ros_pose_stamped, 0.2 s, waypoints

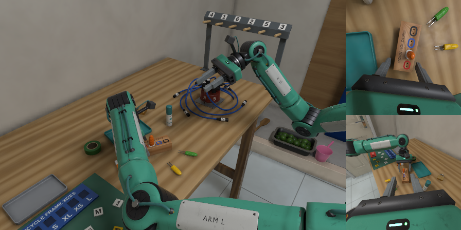R 639 -69 245, 35 82 -45, 93 -34 12, 40. L 736 140 30, -10 -26 -96, -93 37 -1, 70. Camera 180 558 648, 57 -59 -57, -72 -70 0
right_pose: {position: {x: 0.6391, y: -0.0687, z: 0.2449}, orientation: {x: -0.679, y: -0.513, z: -0.457, w: 0.260}}
right_gripper: {position: 0.0403}
left_pose: {position: {x: 0.7360, y: 0.1396, z: 0.0303}, orientation: {x: 0.553, y: -0.821, z: 0.082, w: 0.116}}
left_gripper: {position: 0.0700}

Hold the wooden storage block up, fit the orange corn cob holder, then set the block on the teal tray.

right_pose: {position: {x: 0.6394, y: -0.0686, z: 0.2449}, orientation: {x: -0.679, y: -0.513, z: -0.457, w: 0.260}}
left_pose: {position: {x: 0.7355, y: 0.1385, z: 0.0273}, orientation: {x: 0.553, y: -0.820, z: 0.084, w: 0.120}}
